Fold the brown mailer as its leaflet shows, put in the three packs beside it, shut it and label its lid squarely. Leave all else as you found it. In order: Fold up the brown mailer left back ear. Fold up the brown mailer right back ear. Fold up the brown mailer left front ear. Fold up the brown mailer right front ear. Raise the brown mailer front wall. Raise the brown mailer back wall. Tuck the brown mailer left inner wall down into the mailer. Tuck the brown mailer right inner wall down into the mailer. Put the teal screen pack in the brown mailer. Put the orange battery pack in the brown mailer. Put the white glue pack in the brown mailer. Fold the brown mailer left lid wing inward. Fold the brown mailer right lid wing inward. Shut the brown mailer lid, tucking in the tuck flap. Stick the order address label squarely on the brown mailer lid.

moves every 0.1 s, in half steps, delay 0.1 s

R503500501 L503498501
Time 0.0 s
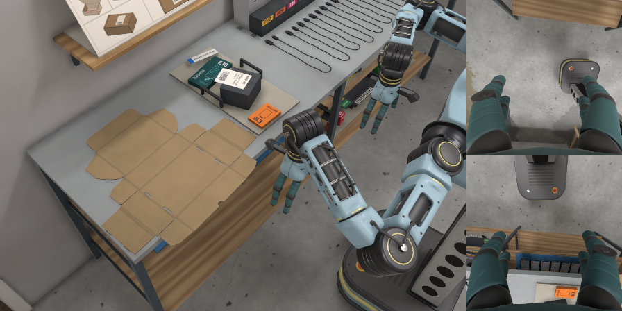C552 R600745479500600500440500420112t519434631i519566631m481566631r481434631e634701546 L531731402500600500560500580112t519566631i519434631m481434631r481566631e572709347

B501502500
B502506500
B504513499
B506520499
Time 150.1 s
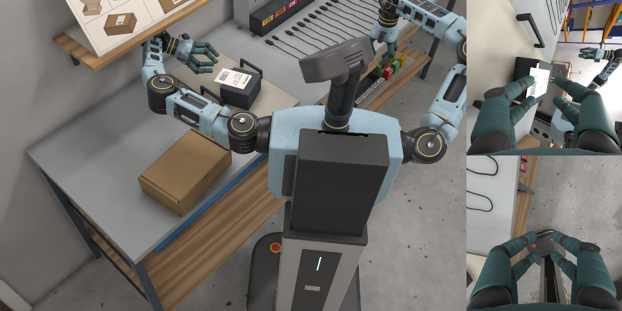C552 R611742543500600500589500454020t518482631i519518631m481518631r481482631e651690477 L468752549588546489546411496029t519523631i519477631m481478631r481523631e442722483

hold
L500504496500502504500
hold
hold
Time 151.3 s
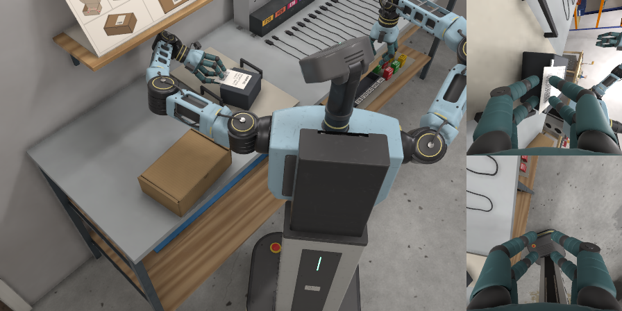C552 R611742542500600500589500454020t518482631i519518631m481518631r481482631e651690477 L476761545585550483549413491010t519513631i519486631m481485631r481514631e440723479

Lt500495500i500505500m500504500r500495500
Lt500495500i500505500m500504500r500495500
Lt500501500i500505500m500504500r500495500
L501498497t500501500i500502500m500504500r500500499
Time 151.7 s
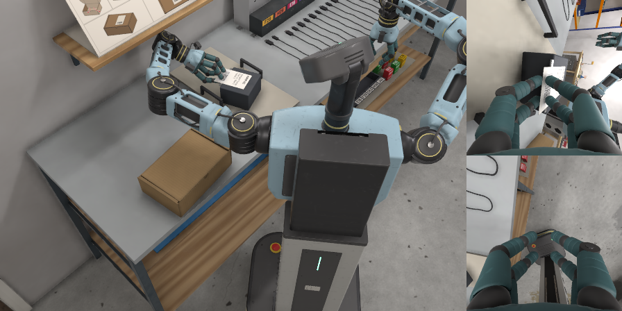C552 R611742542500600500589500454020t518482631i519518631m481518631r481482631e651690477 L476761545585550483549413491001t519508631i519491631m481489631r481509631e440723479

Li500500499m500504501r500501500
L501496497m500505500
L501490497501500497500t500497499i500504499m500502499r500496499
L501480497499500492500t500494497i500509496m500506496r500490496
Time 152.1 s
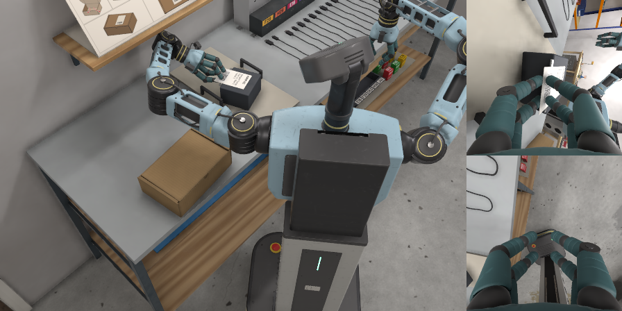C552 R611742542500600500589500454020t518482631i519518631m481518631r481482631e651690477 L476761545585550483549413491002t519510631i519492631m481493632r481510631e440723479

L501466497498500484500t500493497i500511496m500507496r500489495
L499450498496500478500t500495498i500508497r500492497
L499434498495500472500i500506498m500506497
L499428498494500470500t500496499i500505498r500495498
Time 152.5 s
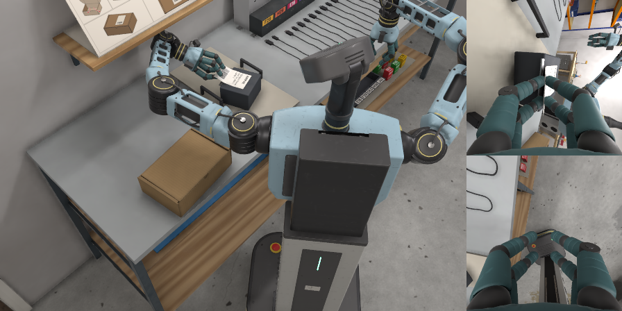C552 R611742542500600500589500454020t518482631i519518631m481518631r481482631e651690477 L476755545589541483541409492000t519508630i519495630m481494630r481506630e440723480

L501446497495502476500
Lm500505498
hold
Lt500497498
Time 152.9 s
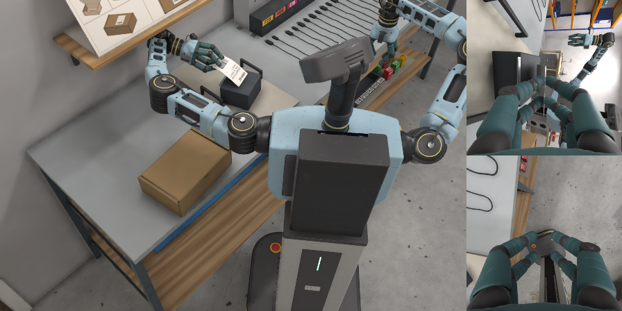C552 R611742542500600500589500454020t518482631i519518631m481518631r481482631e651690477 L476746545594530481529405494000t519508631i519495630m481494630r481506631e441724481

hold
L509496496500496500500i500504498r500496498
L544484497499480498500
L583470497497462499500
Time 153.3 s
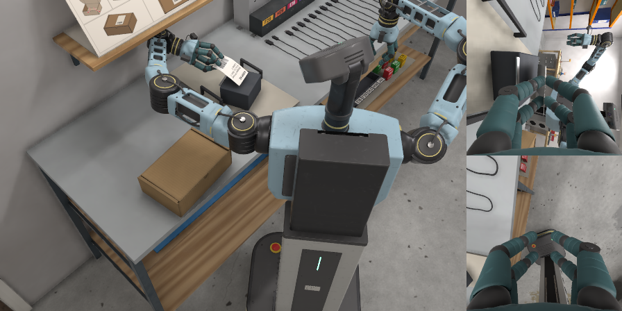C552 R611742542500600500589500454020t518482631i519518631m481518631r481482631e651690477 L476746545594529481529404495000t519508630i519495630m481493630r481506631e441724481

L617466496496448506500
L633474494493440516500
L640482494493438525500
R504500500 L640486496491436532500
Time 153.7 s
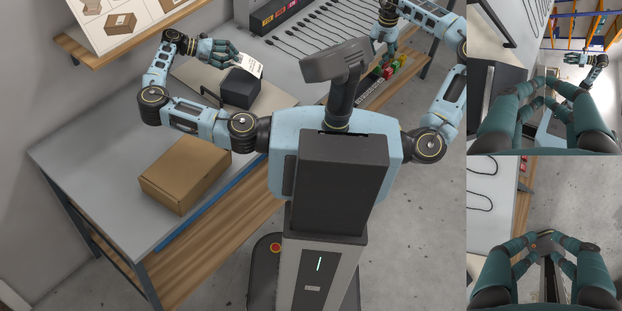C552 R611742542500600500589500454020t518482631i519518631m481518631r481482631e651690477 L496742546594534509534406507000t519508630i519495630m481493630r481507630e433724464

R511500506 L641488497489436532500
R522500511 L643488497488436529500e510476524
R528500517500502500500 L646486498489436522500e520460555
R532500520 L647486495493436516500
